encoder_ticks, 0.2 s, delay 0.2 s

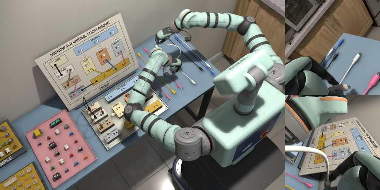R joints 85 47 -56 90 100 -62 6, 590 -24 200, 26 10 -96, 37 91 20, 2, tips 8 28 105, 13 47 106, 5 38 54. L joints 70 30 -49 92 113 -89 -6, 462 -30 84, 0 1 -100, 14 99 1, 1, tips 13 -29 104, 14 -48 105, 6 -38 52. Torso joints 235. Base. Camera -120 510 1289, 42 -23 -88, -58 -81 -6
3010,2580,1410,3070,3181,1343,2120,2,8,28,105,13,47,106,5,38,54,2847,2393,1488,3096,3334,1037,1985,1,13,-29,104,14,-48,105,6,-38,52,235,0,0,2048

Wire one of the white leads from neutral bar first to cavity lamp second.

2999,2545,1410,2992,3268,1344,2190,0,11,36,103,15,38,103,5,38,54,2823,2442,1514,3196,3211,1087,2017,0,14,-40,101,15,-38,101,6,-38,52,235,0,0,2048
